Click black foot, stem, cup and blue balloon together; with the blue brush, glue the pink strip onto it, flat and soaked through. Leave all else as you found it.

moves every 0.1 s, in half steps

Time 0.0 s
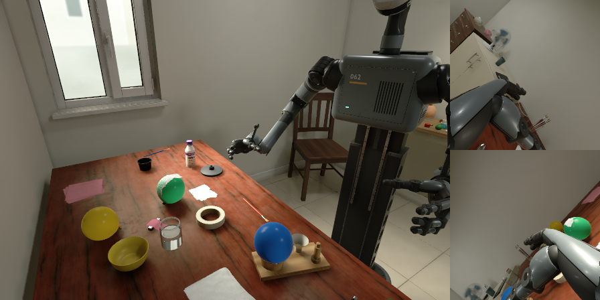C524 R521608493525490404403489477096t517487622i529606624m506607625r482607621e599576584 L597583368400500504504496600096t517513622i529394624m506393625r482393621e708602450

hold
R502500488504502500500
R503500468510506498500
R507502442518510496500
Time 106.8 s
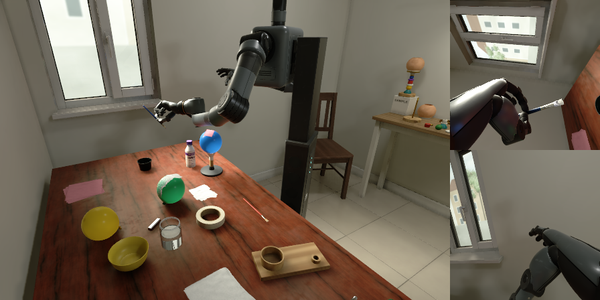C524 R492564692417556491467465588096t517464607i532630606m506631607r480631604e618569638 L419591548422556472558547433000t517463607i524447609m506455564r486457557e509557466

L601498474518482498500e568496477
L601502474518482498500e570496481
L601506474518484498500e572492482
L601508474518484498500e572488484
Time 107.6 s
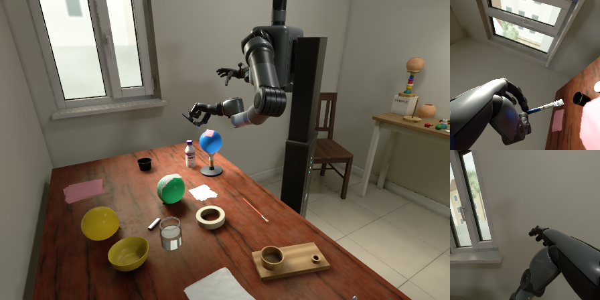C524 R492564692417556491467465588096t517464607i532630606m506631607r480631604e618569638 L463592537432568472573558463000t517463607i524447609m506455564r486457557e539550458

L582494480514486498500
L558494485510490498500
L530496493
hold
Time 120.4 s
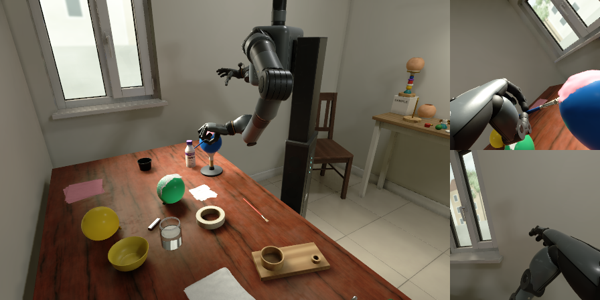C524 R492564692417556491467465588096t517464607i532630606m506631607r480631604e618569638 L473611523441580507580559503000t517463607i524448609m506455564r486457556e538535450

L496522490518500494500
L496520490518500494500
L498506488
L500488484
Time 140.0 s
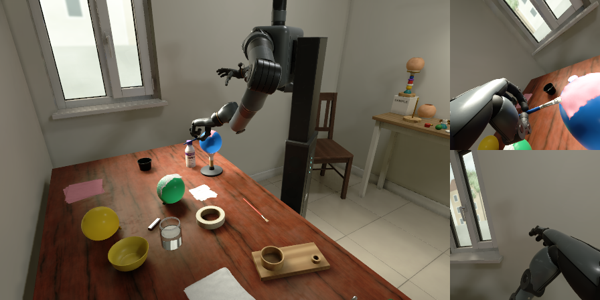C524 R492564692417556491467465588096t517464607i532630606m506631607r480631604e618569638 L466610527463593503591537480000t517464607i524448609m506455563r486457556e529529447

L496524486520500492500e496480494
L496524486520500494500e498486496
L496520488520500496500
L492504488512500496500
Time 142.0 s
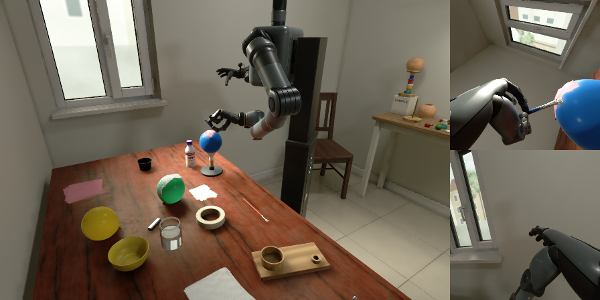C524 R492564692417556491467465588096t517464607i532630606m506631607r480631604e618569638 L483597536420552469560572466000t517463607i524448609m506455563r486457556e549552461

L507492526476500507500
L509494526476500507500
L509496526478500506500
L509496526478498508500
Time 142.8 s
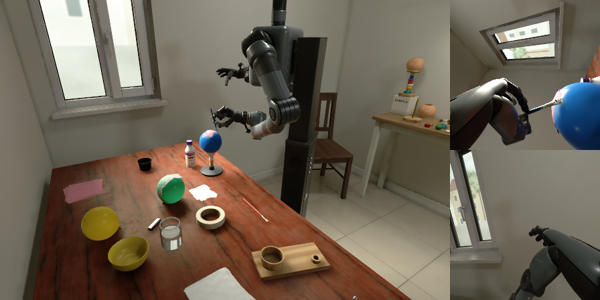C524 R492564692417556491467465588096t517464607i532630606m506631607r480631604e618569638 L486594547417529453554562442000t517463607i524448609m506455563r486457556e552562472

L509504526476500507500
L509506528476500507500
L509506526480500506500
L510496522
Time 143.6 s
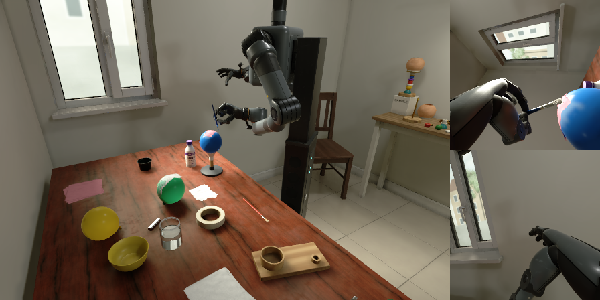C524 R492564692417556491467465588096t517464607i532630606m506631607r480631604e618569638 L486591547418536456557563447000t517463607i524448609m506455563r486457556e553562473

L473496435548498481500
L477508452536498485500
L483516472522500492500
L490518484
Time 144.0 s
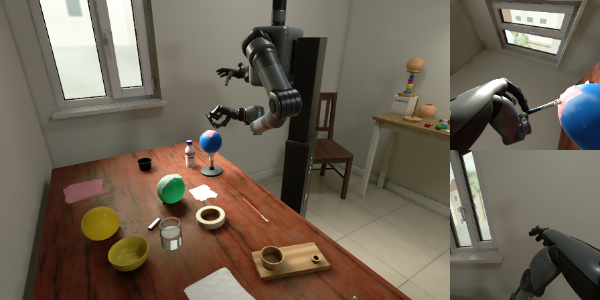C524 R492564692417556491467465588096t517464607i532630606m506631607r480631604e618569638 L482594538422553466563568462000t517463607i524448609m506455563r486457556e550553463

L492518490504498500500
L496516486510500502500
L502512480516500504500
L502508484512500502500
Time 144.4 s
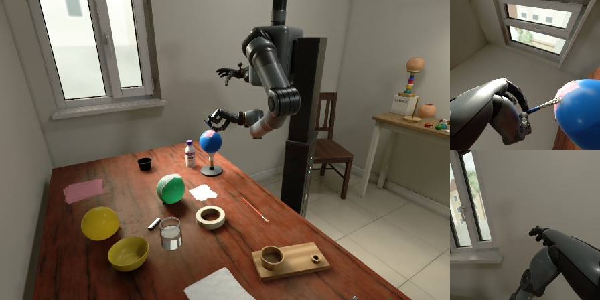C524 R492564692417556491467465588096t517464607i532630606m506631607r480631604e618569638 L482597535422555470562571468000t517464607i524448609m506455563r486457556e549552461

hold
hold
hold
hold
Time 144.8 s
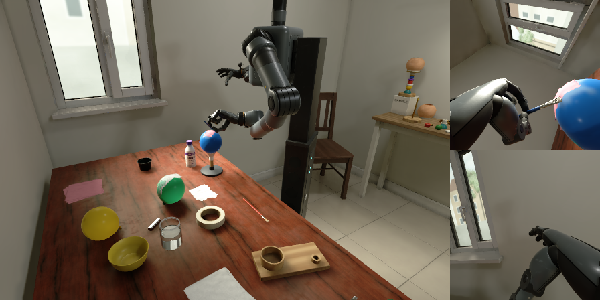C524 R492564692417556491467465588096t517464607i532630606m506631607r480631604e618569638 L482597535422555471562572468000t517464607i524448609m506455563r486457556e549551460

hold
hold
L498506490508500498500
L496510480518500496500
L493512476522500496500
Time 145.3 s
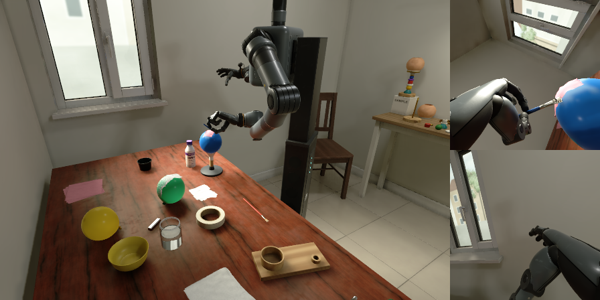C524 R492564692417556491467465588096t517464607i532630606m506631607r480631604e618569638 L481599532423559476564573475000t517464607i524448609m506455563r486457556e548549459

L493514474522500494500
L493516476522500492500
L492516478522500494500
L492518480520500494500
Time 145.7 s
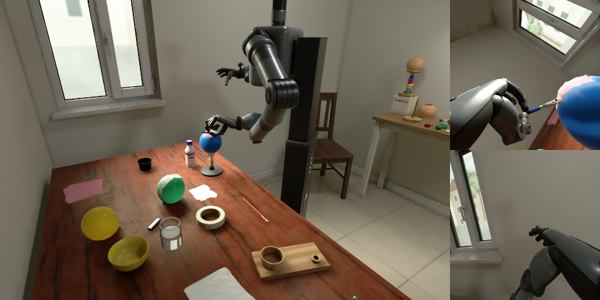C524 R492564692417556491467465588096t517464607i532630606m506631607r480631604e618569638 L479602528426566487567573487000t517464607i524448609m506455563r486457556e545544455

L494520480520500494500
L494520482522500492500
L494520482522500492500
L494522484520500494500
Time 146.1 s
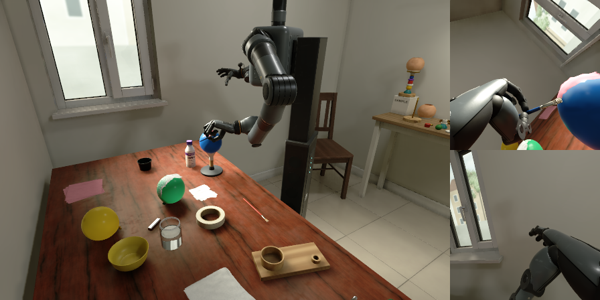C524 R492564692417556491467465588096t517464607i532630606m506631607r480631604e618569638 L478607524430571498571570498000t517464607i524448609m506455563r486457556e543541453

L496522484520500494500
L496522486520500494500
L496524488520500494500
L494526488520500492500
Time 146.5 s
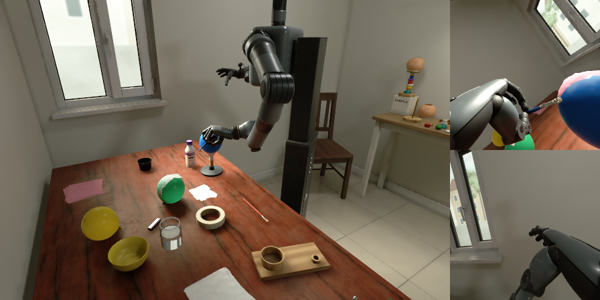C524 R492564692417556491467465588096t517464607i532630606m506631607r480631604e618569638 L477613522434574509575566509000t517464607i524448609m506455563r486457556e540539451

L496522488520500494500
L500506488512500496500
L502488486
L504478478
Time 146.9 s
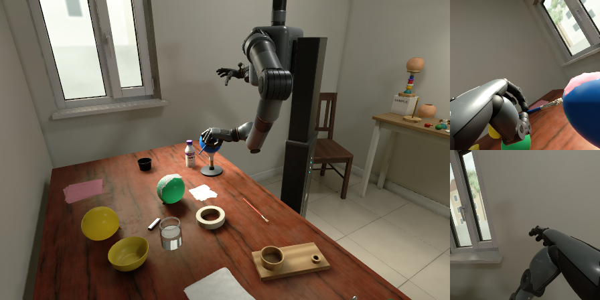C524 R492564692417556491467465588096t517464607i532630606m506631607r480631604e618569638 L477613519436575515577563513000t517463607i524448609m506455563r486457556e539536450

L505476472
L502484482
hold
L500500500
hold
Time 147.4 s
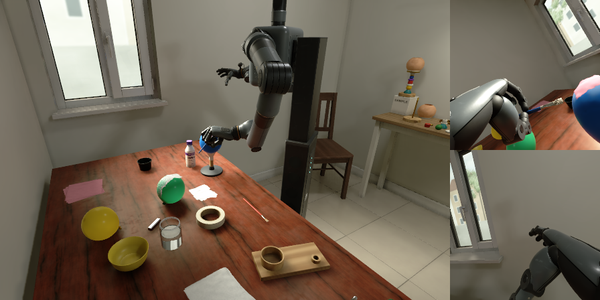C524 R492564692417556491467465588096t517464607i532630606m506631607r480631604e618569638 L478610516436575515577563513000t517463607i524448609m506455563r486457556e537530448

hold
hold
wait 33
Lt500497499i500505496
hold
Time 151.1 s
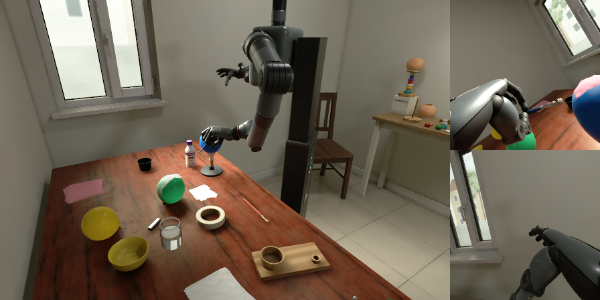C524 R492564692417556491467465588096t517464607i532630606m506631607r480631604e618569638 L478610516436575515577563513000t517463607i524448609m506455563r486457556e537531448

L496500500
L478496502498502496500
L454494507496504492500
L426492514494504490500
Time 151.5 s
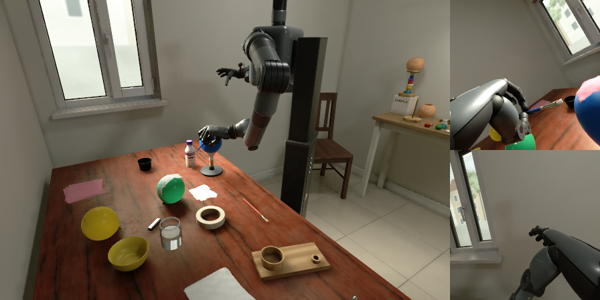C524 R492564692417556491467465588096t517464607i532630606m506631607r480631604e618569638 L473610516438577515579561511000t516463607i524448608m506455563r486457556e535530447

L406490518492506486500
L398486524492508482500e442492499
L399484528492508480500e438494503
L403482534488508478500e436498507
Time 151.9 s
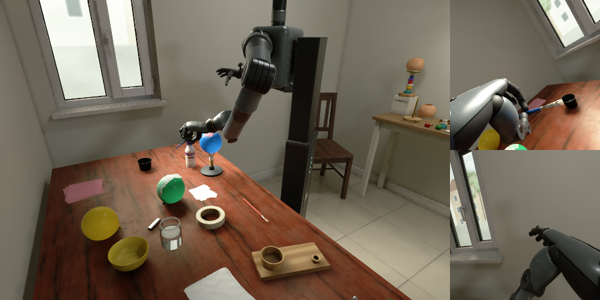C524 R492564692417556491467465588096t517464607i532630606m506631607r480631604e618569638 L452608521449585513586551503000t516464607i524448608m506455563r486457556e523529448

L411480544485510474500e426498512
L425476554483514468500e416492518
L439472561481516464500e406482524
L451474561479516462500
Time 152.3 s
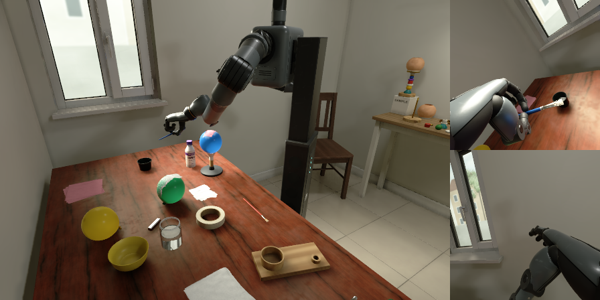C524 R492564692417556492467465588096t517464607i532630606m506631607r480631604e618569638 L436603532471596506595530489000t516464607i524448608m506455563r486457556e505527451

L463476559477516460500
L487476550479516460500
L517474542479516460500
L556478523481516464500
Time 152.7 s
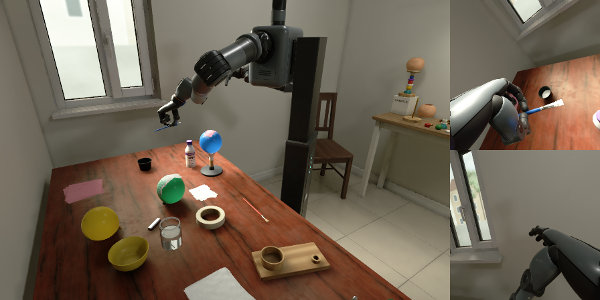C524 R492564692418556492467465588096t517464607i532630606m506631607r480631604e618569638 L434598543500600491597498474000t516463607i524448608m506455563r486457556e489524459

L582482508483514468500
L578486500487510476500
L556490497492506484500
L528496495
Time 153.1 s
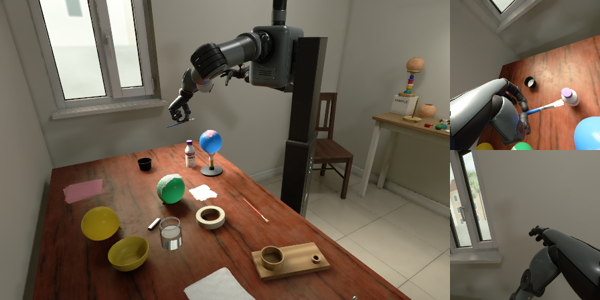C524 R492564692417556491467465588096t517464607i532630606m506631607r480631604e618569638 L450595543516597481592478467000t516463607i524448608m506455563r486457556e487519459

L508500498498500496500
hold
hold
hold
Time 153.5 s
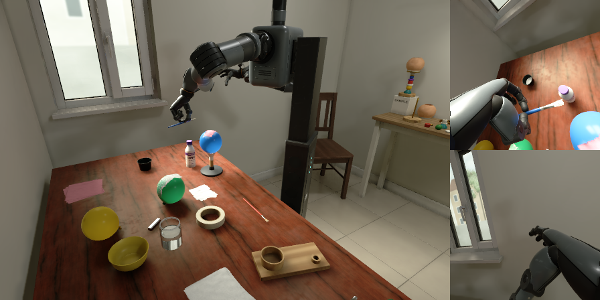C524 R492564692417556491467465588096t517464607i532630606m506631607r480631604e618569638 L451595543518596480592476467000t516463607i524448608m506455563r486457556e487518459

hold
hold
hold
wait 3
L482506502502498510500
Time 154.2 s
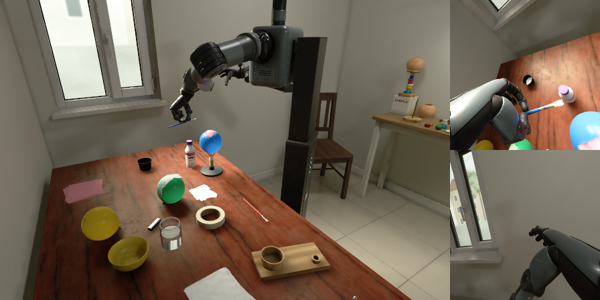C524 R492564692417556491467465588096t517464607i532630606m506631607r480631604e618569638 L450595543517597480592478467000t516463607i524448608m506455563r486457556e487518459

L460512503504496520500
L440518503505492530500
L422524506505490540500
L414528508503492546500e502564516
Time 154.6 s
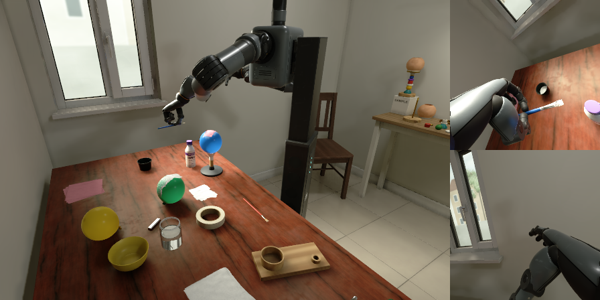C524 R492564692417556491467465588096t517464607i532630606m506631607r480631604e618569638 L435599544494598484596502473000t516463607i524448608m506455563r486457556e488528460

L412530508501496548500e500562522
L412532510497502548500
L414534512491506546500t502497499
L418538514487510544500
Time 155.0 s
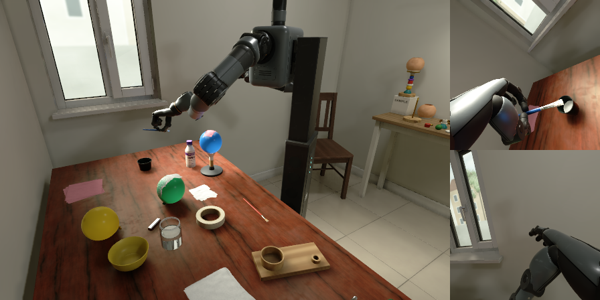C524 R492564692417556491467465588096t517464607i532630606m506631607r480631604e618569638 L415606547460590480590533470000t516464607i524448608m506455563r486457556e487542467

L420540516483514540500
L424542518479520536500e479536546
L430542519475524533500e475526547
L434542519473526529500e475522549
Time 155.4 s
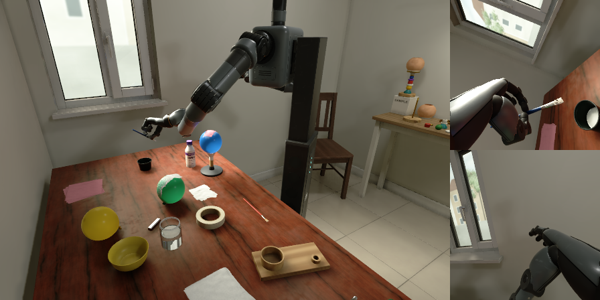C524 R492564692417556491467465588096t517464607i532630606m506631607r480631604e618569638 L398615550436572474573547451000t517464607i524448608m506455563r486457556e483551477

L440542519470526523500e475518549
L444544519468528519500e473512549
L448544521466530515500e471508549
L452542519466528511500e471504549
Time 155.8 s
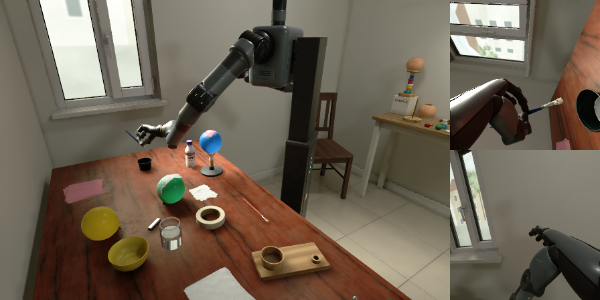C524 R492564692417556491467465588096t517464607i532630606m506631607r480631604e618569638 L386624555421556473554541426000t517464607i524448608m506455563r486457556e477554488

L456540517466526509500
L466532513472522507500
L476524509480516504500
L488512504490510500500
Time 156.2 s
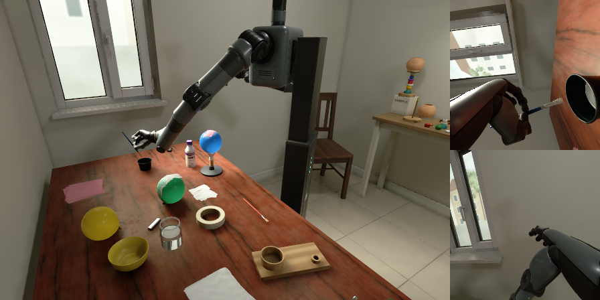C524 R492564692417556491467465588096t517464607i532630606m506631607r480631604e618569638 L378630557415546476540528413000t517464607i524448608m506455563r486457556e473554497

hold
L500498500500500500500
hold
hold
hold
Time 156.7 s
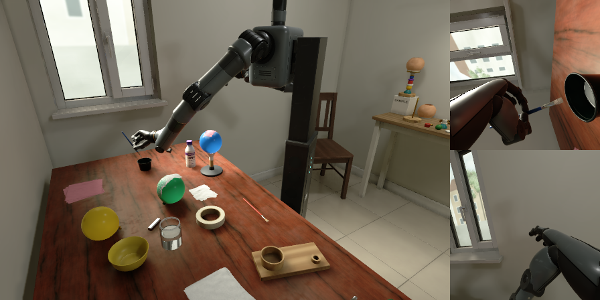C524 R492564692417556491467465588096t517464607i532630606m506631607r480631604e618569638 L378630557415547476540527412000t517464607i524448608m506455563r486457556e472554498

hold
L502510502498502498500
L502522504496502498500
L504532506
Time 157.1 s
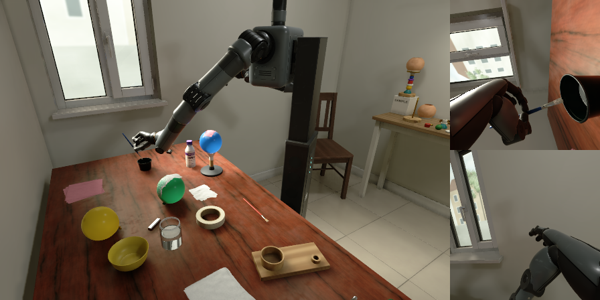C524 R492564692417556491467465588096t517464607i532630606m506631607r480631604e618569638 L379633558415547476539525412000t517464607i524448608m506455563r486457556e472555499

L506538504498502500500
L508540504
L508538502
L508538502
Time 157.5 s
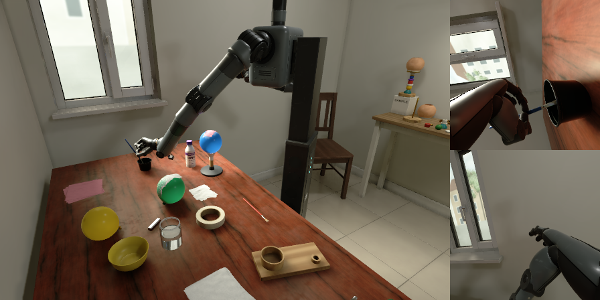C524 R492564692417556491467465588096t517464607i532630606m506631607r480631604e618569638 L380642559415547476538525411000t517464607i524448608m506455563r486457556e474559506

L508534502
L504520502t501496499i500504498
L502508500
hold
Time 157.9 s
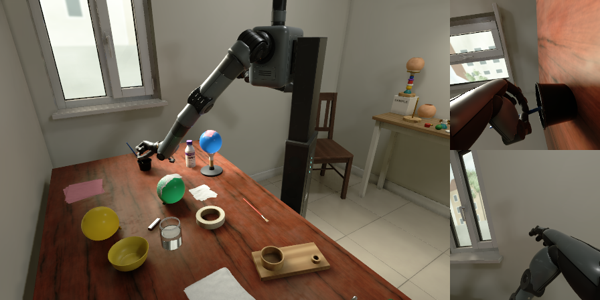C524 R492564692417556491467465588096t517464607i532630606m506631607r480631604e618569638 L381646559415547476538525411000t517464608i524448609m506455563r486457556e475561512

hold
L500500500
L500498500
L498486500
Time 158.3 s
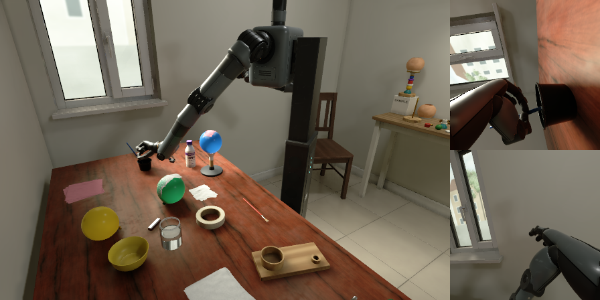C524 R492564692417556491467465588096t517464607i532630606m506631607r480631604e618569638 L381645559415547476538525411000t517463608i524448609m506455563r486457556e475561511

L496474498
L494460498
L492446496
L494438496
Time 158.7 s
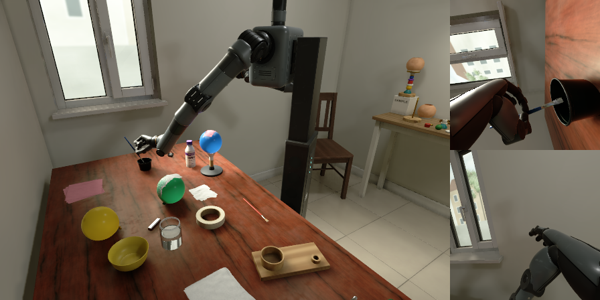C524 R492564692417556491467465588096t517464607i532630606m506631607r480631604e618569638 L380636558415547476539525411000t517463608i524448609m506455563r486457556e473557503

L502434496500498498500
L518424494504496498500e503466434
L536416489506492496500e506462428
L550414487508490494500e514460426
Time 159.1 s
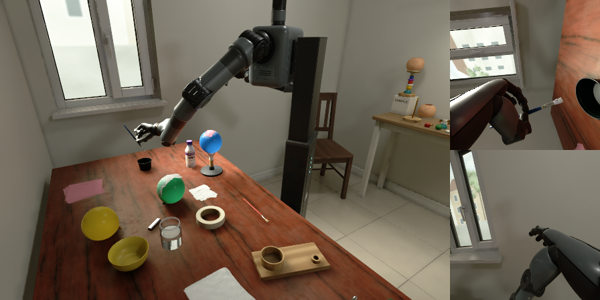C524 R492564692417556491467465588096t517464607i532630606m506631607r480631604e618569638 L385619557418551474543526414000t517463608i524448609m506455563r486457556e474550488

L562418487510488494500e517460432
L574426484512484494500
L584440480512482490500
L592460478514482490500
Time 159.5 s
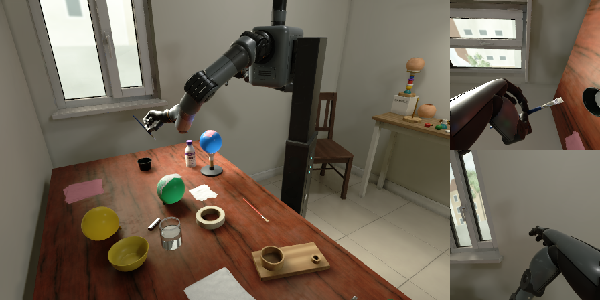C524 R492564692417556491467465588096t517464607i532630606m506631607r480631604e618569638 L402604553425559470554530422000t517463608i524448609m506455563r486457556e479542474

L598476476514480490500
L602488476514478488500e527490469
L602496476516478488500e527494473
L601498474516478488500e531500475
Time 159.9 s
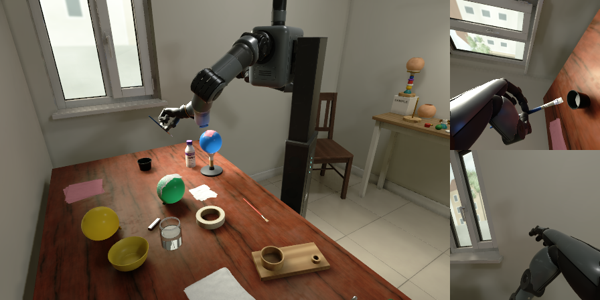C524 R492564692417556491467465588096t517464607i532630606m506631607r480631604e618569638 L425602547436569467568532434000t517463608i524448609m506455563r486457556e485539467

L601496474516478488500e534502477
L601488474516478488500e533498475
L600478476516480490500e534496477
L596470476514480490500e532492477
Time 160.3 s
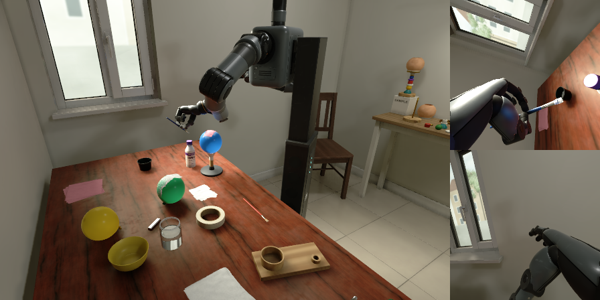C524 R492564692417556491467465588096t517464607i532630606m506631607r480631604e618569638 L447598542447578467580532449000t517463608i524448609m506455563r486457556e492537461

L592464476514480488500
L576468480512484490500
L554476487508488494500
L528488493504492498500e520510494
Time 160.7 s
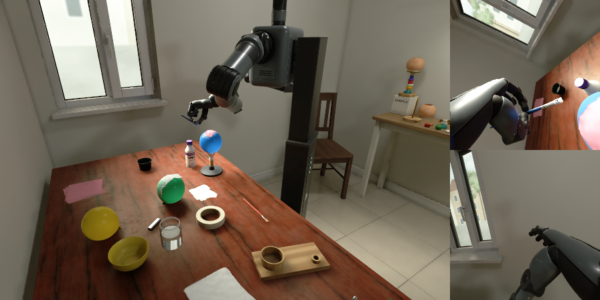C524 R492564692417556491467465588096t517464607i532630606m506631607r480631604e618569638 L462592538456584468586530460000t517463608i524448609m506455563r486457556e498535457

hold
hold
hold
hold
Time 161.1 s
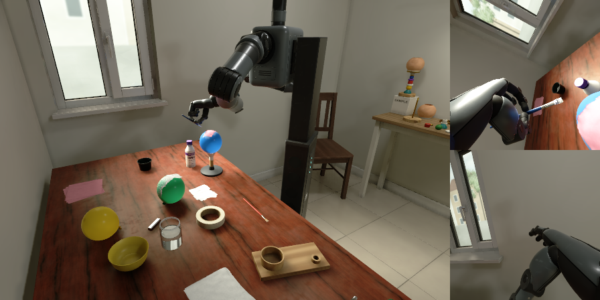C524 R492564692417556491467465588096t517464607i532630606m506631607r480631604e618569638 L462592538456584468587530461000t517463608i524448609m506455563r486457556e500536456

hold
L516514496502502502500
L528528491
L524528493502502502500
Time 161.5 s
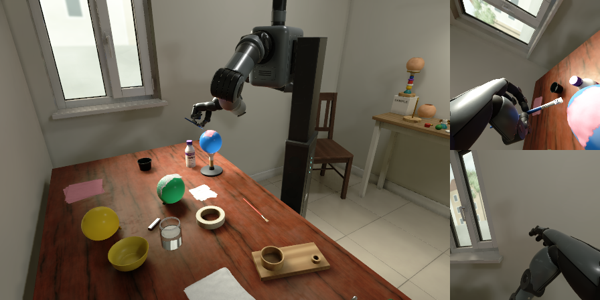C524 R492564692417556491467465588096t517464607i532630606m506631607r480631604e618569638 L466596537455584469586532460000t517463608i524448609m506455563r486457556e501537456

L514522498
L506518498
L502516496
L502510498
